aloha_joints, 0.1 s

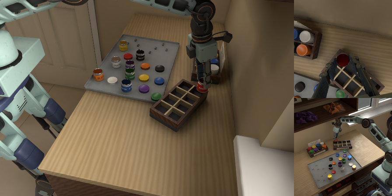R joints 7 63 30 50 -27 58 -6, 761 88 121, 23 9 -97, 39 -92 1, 42. Torso joints 401. Base. Camera 613 -589 637, -7 72 -69, 99 12 3
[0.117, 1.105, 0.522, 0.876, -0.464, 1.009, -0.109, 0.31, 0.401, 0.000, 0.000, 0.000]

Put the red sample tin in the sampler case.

[0.093, 1.048, 0.470, 0.985, -0.460, 0.945, 0.071, 0.23, 0.401, 0.000, 0.000, 0.001]
